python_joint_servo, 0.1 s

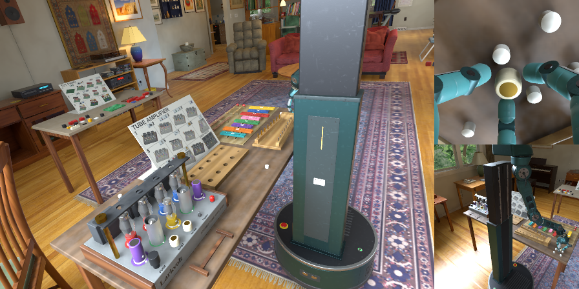R joints -46 12 51 -29 -29 -138, 370 265 19, 0 0 -100, -91 -42 0, 37, tips 0 -27 152, 23 14 153, -23 13 152. Torso joints 842. Base. Camera -1158 -187 627, 73 52 -45, 52 -84 -12
arm.servo_j([-0.806, 0.218, 0.893, -0.505, -0.503, -2.405])
arm.gripper.move(0.037)
arm.move_thumb(0.000, -0.027, 0.152)
arm.move_index(0.023, 0.014, 0.153)
arm.move_middle(-0.023, 0.013, 0.152)
torso.move(0.842)
base.move(0.000, 0.000, 0.000)

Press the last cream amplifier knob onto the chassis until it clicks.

arm.servo_j([-0.808, 0.218, 0.885, -0.514, -0.496, -2.393])
arm.gripper.move(0.028)
arm.move_thumb(0.000, -0.023, 0.153)
arm.move_index(0.019, 0.011, 0.153)
arm.move_middle(-0.019, 0.012, 0.152)
